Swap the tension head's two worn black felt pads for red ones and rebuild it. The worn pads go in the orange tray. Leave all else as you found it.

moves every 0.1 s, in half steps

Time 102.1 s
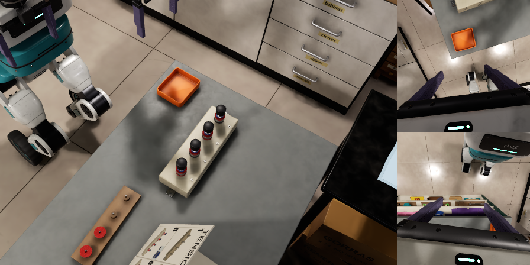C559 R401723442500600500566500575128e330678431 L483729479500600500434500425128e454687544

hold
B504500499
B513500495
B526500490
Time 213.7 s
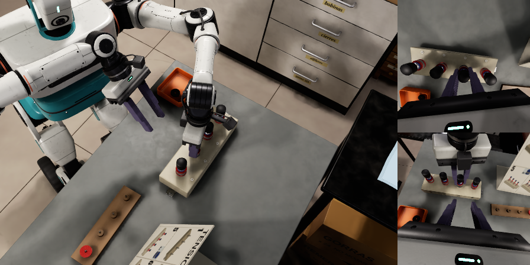C559 R484749402548582469446500416046e391695379 L513768392500600500472500404029e515716465

L498498498500390500500e494486501
L498498498500390500500
L498498498500390500500
L498498498500390500500
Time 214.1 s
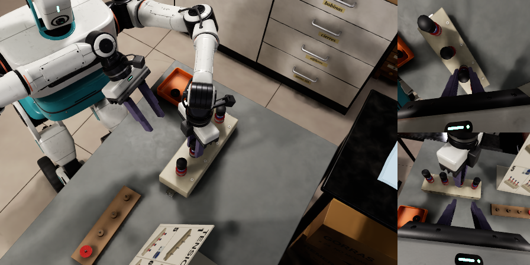C559 R484749402548582469446500416046e391694379 L513768392500600500562500422029e514714465

L498498498500390500500
L498498498500390500500e491482504
L500498498500390500500
L500498498500390500500
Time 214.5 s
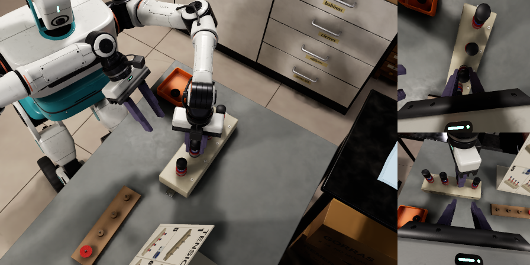C559 R484749402548582469446500416046e391695379 L513768392500600500600500495029e513711466

L500498498500390500500
L500498498500390500500
L500498498500390500500
L500498498500390500500
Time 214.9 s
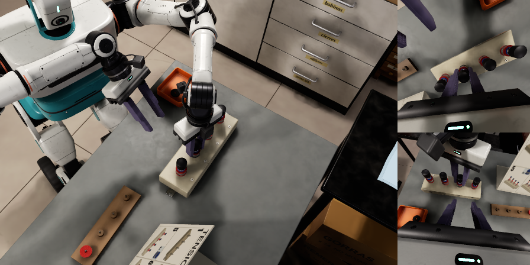C559 R484749402548582469446500416046e391695379 L513767392500600500569500572029e512709466

L500498498500390500500e487480502
L500498498500390500500
L500498498500390500500
L500498498500390500500
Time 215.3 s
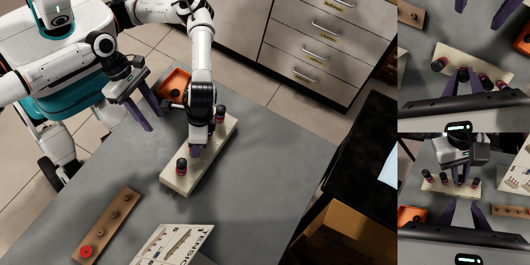C559 R484749402548582469446500416046e391695379 L513767392500600500492500600029e509705467

L500498498500390500500
L500498498500390500500
L500498500500398500511
L500498500500436500500
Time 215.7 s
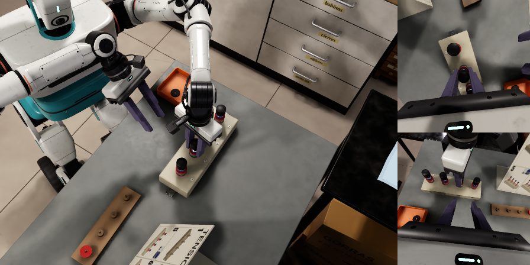C559 R484749402548582469446500416046e391695379 L513767392500600500421500561029e507702467

hold
L500500500
L500502500500508500500
L500502500500548500500
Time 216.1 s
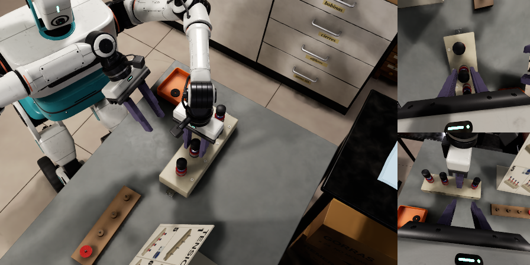C559 R484749402548582469446500416046e391695379 L512767392500600500416500554040e507702467

L500502500500592500500
L500504500500610500500e508512500
L502504500500612500500
L500502500500612500500
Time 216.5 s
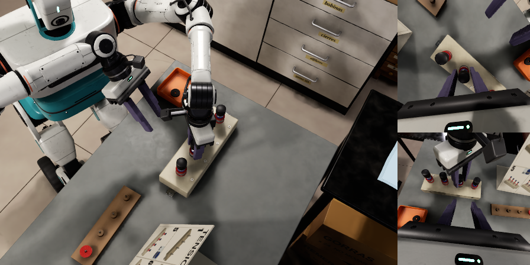C559 R484749402548582469446500416046e391695379 L512768392500600500480500598040e509705467

L500502500500612500500
L500504500500614498500
L500504500498614500500
L500504500500612500500
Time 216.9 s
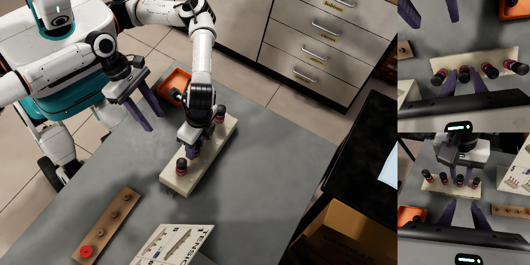C559 R484749402548582469446500416046e390695379 L512769392500600500562500578040e512709467

L502502500500612500500e506510499
L500502500500612500500
L500502500500612500500
L500504500500614500500
